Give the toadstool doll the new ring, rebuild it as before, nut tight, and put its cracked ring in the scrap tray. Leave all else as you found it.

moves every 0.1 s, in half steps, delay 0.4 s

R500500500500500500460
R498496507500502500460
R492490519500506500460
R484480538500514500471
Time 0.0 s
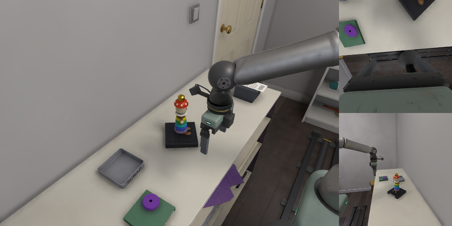C538 R530626373500600500561500579110e617545359

R473468559500522500500
R466460577500528500500
R461456586500532500500
R459458590500534500500
R458462593500536500500
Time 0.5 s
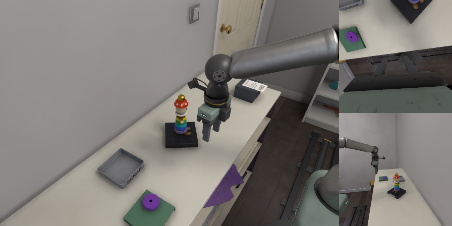C538 R527623379500600500567500574048e615545360

R458466596500536500500
R456474597500536500500
R457488594501536502500
R460500589501532502500
R470502569502524499500
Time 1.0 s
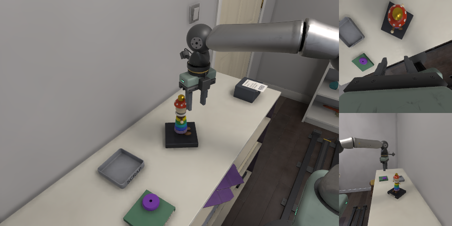C538 R516611403500600500587500549048e602551368

R480504543502516499500
R490502520501510502500
R496500508
R497500502
hold
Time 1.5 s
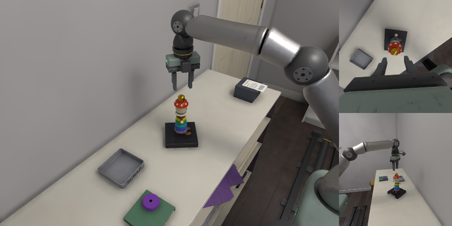C538 R506609426501600500597499523048e585566381

hold
R500500500500506500500
R500502500500540500500
R500504500500578500500
R502504499500594500500
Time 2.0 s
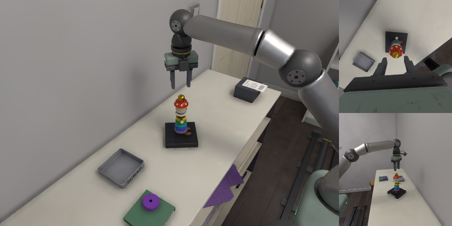C538 R505609427500600500598500520048e583569383

R502504499500596500500
R500504497500596500500
R499504498500598500500
R499504498500598500500
R502504499500596500500
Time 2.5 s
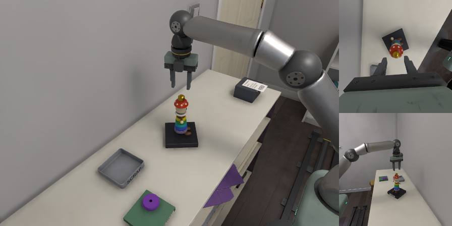C538 R506610427500600500596500472048e582569382

R502504499500596500500
R500504500500590500500
R500512500500556500500
R502522499
R500536500
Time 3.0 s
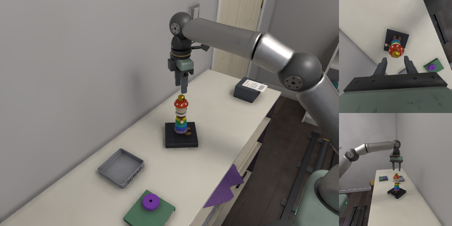C538 R506611427500600500527500404048e580569379

R500546500500500500500
R500540500
R500526500
R500514500
R500506500
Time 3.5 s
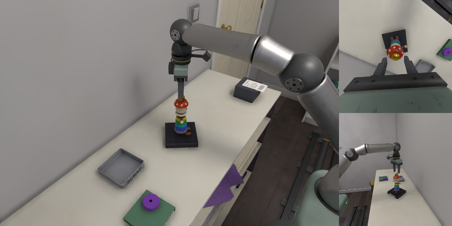C538 R506617427500600500493500400048e580568376

hold
R500500500500500500466
hold
hold
hold
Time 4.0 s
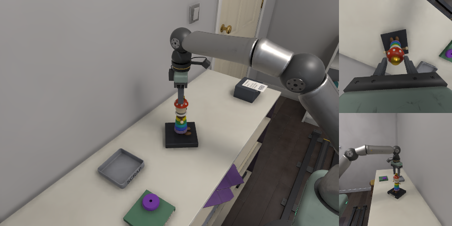C538 R506622427500600500493500400048e580568375

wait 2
R498500501500456500500
R498500501500414500500
R498500501500400500500
R498500501500398500500
R498500501498396501500
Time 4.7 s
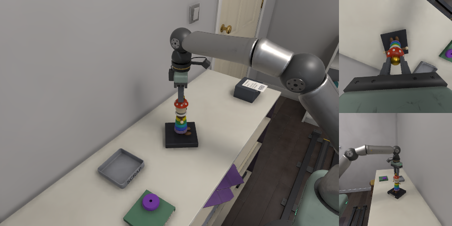C538 R506623427500600500497500400025e580568375

R498498501498396501500
R498498501500396500500
R498498501500396500500
R498498501500398500500
R498498501500398500500
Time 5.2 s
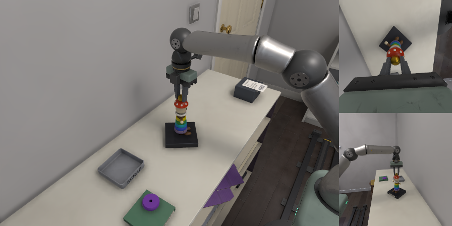C538 R506622426500600500580499440025e582567379

R497498502500396500500
R497498502500396500500
R497498502498398501500
R497498500500398503500
R497498500501396502500
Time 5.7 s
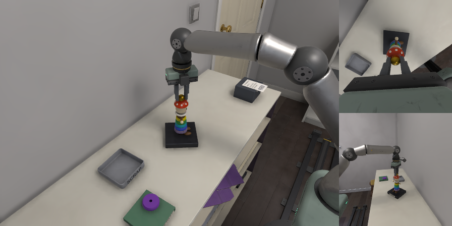C538 R506622426501600500595499532025e585566382

R497498500501396502500
R497498500500398500500
R497498500500398500500
R497498500498396501500
R497498500498396501500
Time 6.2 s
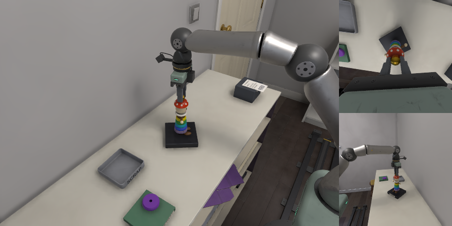C538 R506622427500600500527500596025e587566386

R497498500498396501500
R497498500498396501500
R497498500500398500500
R497498500500398500500
R497498500500396500500
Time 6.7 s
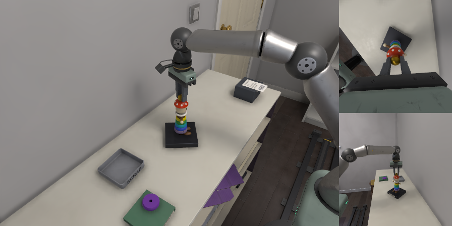C538 R506622427500600500443500582025e589567390

R497498500498396501500
R499498498498398501500
R499498498500404500500
R500498500500440500500
R500498500500480500510
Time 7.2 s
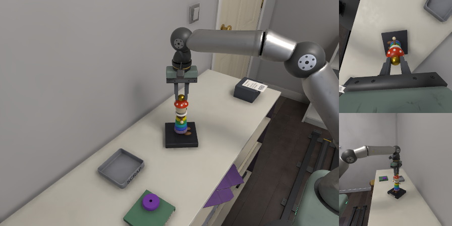C538 R506622427500600500401500490025e590568394

R500498500500496500508
hold
hold
hold
hold
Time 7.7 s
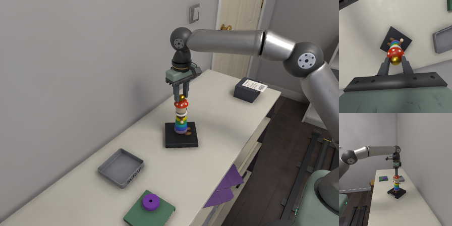C538 R506622427500600500421500438034e591569397

R500502500500544500500
R500500500500588500500
R499500498500604500500
R500500500500604500500
R500500500500602500500
R500500500500602500500
R500500500500604500500
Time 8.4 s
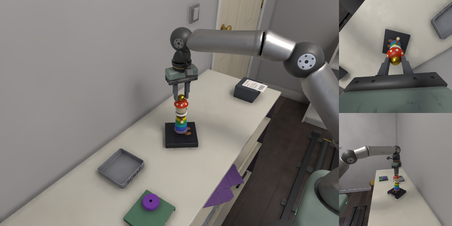C538 R506622427500600500403500476033e591568396

R500500500500604500500
R500498500500604500500
R500500500500604500500
R499500498500602500500
R500500500500602500500
